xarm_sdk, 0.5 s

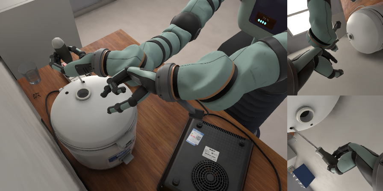R 715 -266 389, -4 -100 -6, 99 -3 -17, 23, tips 11 20 104, 19 56 105, 5 56 105. L 723 -45 427, 85 -25 -47, 28 96 0, 15, tips 13 -20 104, 13 -59 105, 5 -37 62. Camera 834 185 778, -39 -45 -80, -76 65 1
right.set_servo_cartesian([714.7, -266.2, 389.2, -109.8, 79.9, 158.0])
right.set_gripper_position(245)
right.move_thumb(11.5, 20.3, 103.9)
right.move_index(19.4, 56.4, 105.1)
right.move_middle(4.6, 56.0, 104.8)
left.set_servo_cartesian([723.4, -45.2, 427.2, -179.9, 62.1, 163.7])
left.set_gripper_position(162)
left.move_thumb(12.8, -19.9, 104.4)
left.move_index(12.6, -59.0, 105.0)
left.move_middle(5.0, -36.8, 62.5)

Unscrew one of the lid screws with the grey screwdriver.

right.set_servo_cartesian([705.9, -267.3, 387.8, -121.1, 81.1, 154.7])
right.set_gripper_position(89)
right.move_thumb(14.6, 35.3, 100.1)
right.move_index(18.6, 49.0, 103.2)
right.move_middle(4.3, 49.0, 101.7)
left.set_servo_cartesian([723.6, -45.4, 426.9, -180.0, 62.1, 163.6])
left.set_gripper_position(159)
left.move_thumb(13.0, -19.9, 104.4)
left.move_index(12.4, -59.2, 105.0)
left.move_middle(5.0, -36.7, 62.8)
